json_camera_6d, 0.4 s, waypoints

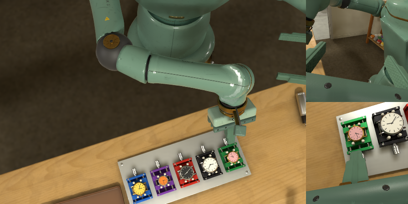R 213 101 792, 15 71 68, -96 27 -7, 0. L 338 -120 745, -97 -15 19, 22 -91 36, 110. Camera 1640, 0 -24 -97
{"right": {"position": [0.213, 0.101, 0.792], "rotation": [0.235, 0.646, -0.726, -0.960, 0.271, -0.070], "gripper": 0.000}, "left": {"position": [0.338, -0.120, 0.745], "rotation": [-0.123, -0.387, -0.914, 0.216, -0.909, 0.356], "gripper": 0.110}}

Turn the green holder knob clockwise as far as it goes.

{"right": {"position": [0.212, 0.106, 0.804], "rotation": [0.236, 0.644, -0.728, -0.960, 0.273, -0.069], "gripper": 0.000}, "left": {"position": [0.338, -0.119, 0.745], "rotation": [-0.123, -0.387, -0.914, 0.215, -0.909, 0.356], "gripper": 0.110}}
